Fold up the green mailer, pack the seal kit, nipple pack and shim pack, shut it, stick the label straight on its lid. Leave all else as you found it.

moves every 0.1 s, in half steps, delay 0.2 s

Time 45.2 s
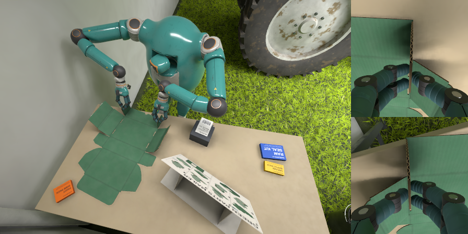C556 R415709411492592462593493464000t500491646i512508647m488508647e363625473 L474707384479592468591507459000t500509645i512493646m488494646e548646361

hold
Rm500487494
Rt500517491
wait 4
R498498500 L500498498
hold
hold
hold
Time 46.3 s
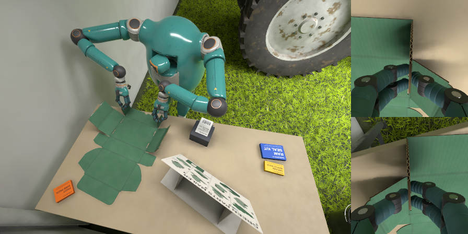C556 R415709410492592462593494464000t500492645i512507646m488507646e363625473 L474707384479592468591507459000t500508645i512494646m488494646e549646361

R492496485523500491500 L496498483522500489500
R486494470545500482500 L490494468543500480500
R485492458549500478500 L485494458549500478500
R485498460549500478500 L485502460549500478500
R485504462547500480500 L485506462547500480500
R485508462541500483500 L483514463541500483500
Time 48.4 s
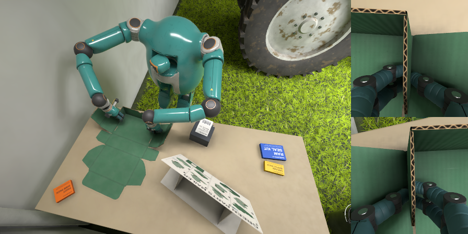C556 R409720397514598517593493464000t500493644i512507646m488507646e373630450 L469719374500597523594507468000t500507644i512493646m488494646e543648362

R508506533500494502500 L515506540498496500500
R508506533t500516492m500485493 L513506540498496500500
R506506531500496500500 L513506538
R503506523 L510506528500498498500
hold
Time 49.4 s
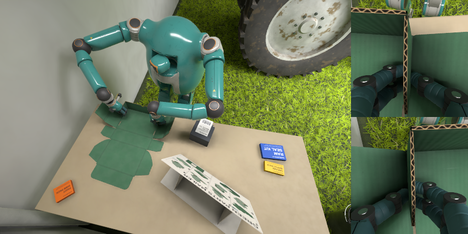C556 R411720406513597518595493469000t500493644i512507646m488507646e370629454 L472719386499597522596507473000t500507644i512493646m488494646e546650362

R502492514464500511500t500499500i500501500m500501500 L504490513462500509500t500501500i500499500m500499500
R504486517456500512500t500498500i500502500m500502500 L504484515454500512500t500502500i500498500m500498500
R508482519458500513500t500500499i500499500m500500499 L504480517458500513500t500501500i500499500m500499500
R512470528473500506500t500499500i500501500m500501500e484476544 L507468525474500511500t500501500i500499500m500499500
R512456532494500501500t500497500i500503500m500504500 L508456531494500503500t500503500i500497500m500496500
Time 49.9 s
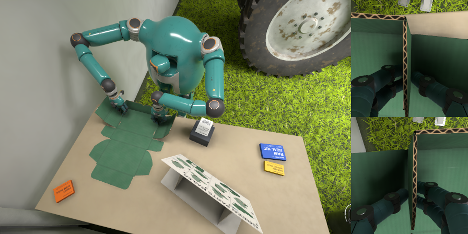C556 R411718408505600492596493472002t500491645i512510646m488509647e367626463 L473717388492600496596506471002t500510644i512491646m488492647e546648361

R506448513515500496500t500485501i500514500m500514500 L502448512515500494500t500514500i500488500m500486499
R499442490531500492500t500481501i500517500m500518500 L493442489532500488500t500517501i500483501m500482500
R494438469544500488500 L488438470542500485500t500514501i500486500
R492432457545500484500t500493500 L485434460544500490500
R481426447515500478500 L487430444525500509500
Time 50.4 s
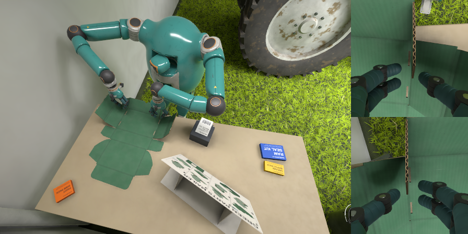C556 R412704411506600500596494471030t500475645i512523646m488522647e365618466 L474703390495600504596506472029t500524645i512478647m488478647e546642360

R468426441483502476500 L495428429500498528500i500498500e567462497
R456432440471504476500 L504434424489496537500t500501500e582464503
R450446437473504474500 L509446420491496537500
R440474435479502475500 L518476414498498532500
R432498436487502476500 L524500410502498527500
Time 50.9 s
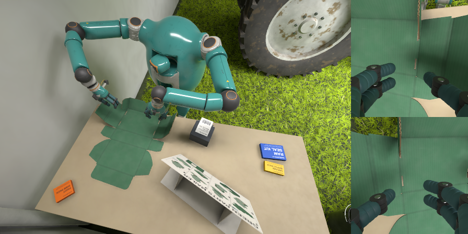C556 R405685395527596499592474471039t500471645i512527646m488528647e367613464 L472684373476596514593527474039t500529646i512472646m488473647e558633359

R429526444493502475500 L529528417509498523500
R430548452497500475500e514552455 L532550426511498522500
R444572468499500478500e518560456 L529574445511500520500
R460586481496502481500e519568466 L525588465510500519500
R473600494494502483500e521574477 L518600484506498519500
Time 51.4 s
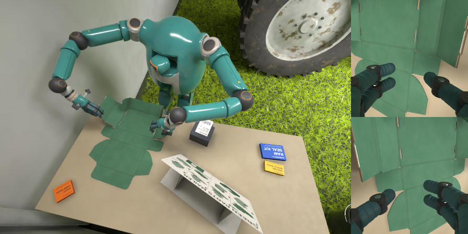C556 R387690380549586491582450473039t500471645i512527646m488528647e368623460 L478689351454587519584549478039t500529646i512472646m488473647e575637363

R482600502494502485500e523574479 L514600498504498517500
R491566505497502490500 L508566503503500510500
L504524503
hold
R500502500500500502500
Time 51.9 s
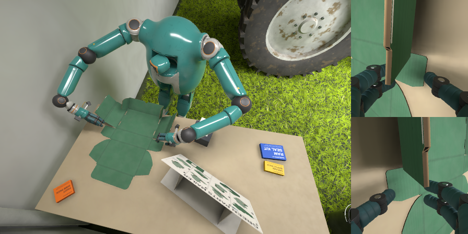C556 R383711379561578488574438473039t500471645i512527646m488528647e373641453 L481710348442578523576562481039t500529646i512472646m488473647e581652369

hold
hold
R500500498
hold
R500500498
hold
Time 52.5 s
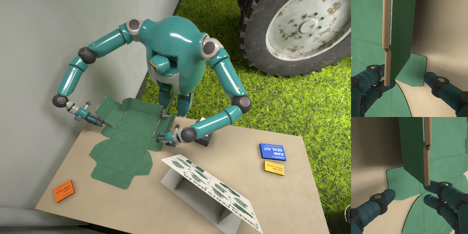C556 R383711379560579487574439473039t500471645i512527646m488528647e373641453 L482710348442579523577561481039t500529646i512472646m488473647e581652369

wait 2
R500524498 L491518493
R499544494500502500500 L482534487
R501546494 L485536490500502500500
R501528496 L493522495
R508514499 L494512503500500500500
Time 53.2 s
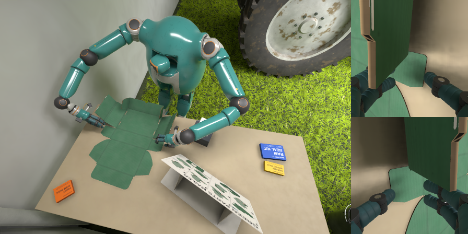C556 R383718378560579487574439473039t500471645i512527646m488528647e376645450 L479715347443579523577561481039t500529646i512472646m488473647e577655369

R514504498 L487504506
R517502494 L483502506
R515500494 L481502504
R510500497 L488502502
R508500497 L494500503
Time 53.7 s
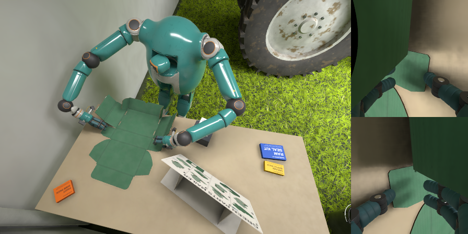C556 R385720378560579487574439473039t500472645i512527646m488528647e377646449 L477717347443579523576561481039t500528645i512472646m488473647e575657369

R508496497 L494496503
R510486497 L492486503
R512474498 L487474504
R515464496t500504500e489472507 L485464504500500500500
R521460495501498504500t500506499e487464506 L481458506499500496500t500494499
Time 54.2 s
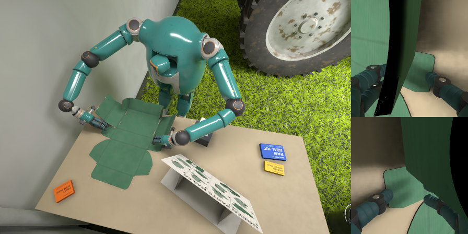C556 R386719377560579487575439472042t500468646i512527646m488528647e376645450 L475716347443579523577561481042t500532646i512472646m488473647e574656368

R529460494503498510500t500508499e487462506 L473458508497502492500t500492499
R538462491506498517500t500509499 L464462511494502483500t500491499
R546466488507498521500t500510499 L456466514493502477500t500490499
R550478487509498523500t500510499 L451474516493502475500t500489499
R548486486509498523500 L452482514493502477500t500489498
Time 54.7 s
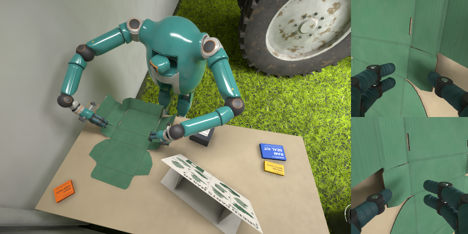C556 R391708376552585489580448471043t500467646i512527646m488528647e372635452 L471705349451585521582553479045t500534646i512472646m488473647e569649364

R536496491504498513500t500507499 L464492509496502487500t500490498
R519506496502498502500 Le482494496
Rt500501500 Lt500497500
R502508502501500494500t500503501i500496500m500496500 L500508498t500497502i500504501m500505500
R477506509498500486500t500501502m500495500 L526506489504500515500t500499502i500504500
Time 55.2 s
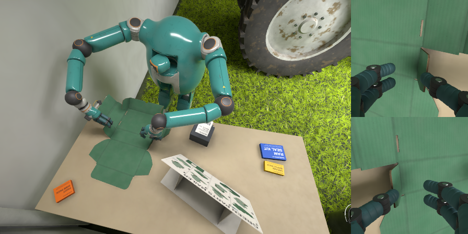C556 R398703374536593494588464470033t500478644i512527646m488528647e374627448 L463700352467593517590536475033t500522643i512472646m488473647e555643360

R449508517493500475500i500496500m500495500 L553506483509500525500t500501502i500505500m500505500
R437516520490502466500i500496500m500495500 L565518480510498534500t500503501i500502500m500501500
R435526518489502464500i500500501m500499500 L563526482509498536500t500497499i500503499m500503499
R441540516490502468500t500504499i500498500m500497500 L561540484510498532500t500493498i500506498m500506498
R450544515493502477500t500499500i500497500m500498500 L552544485509498525500t500500501i500501500m500501500
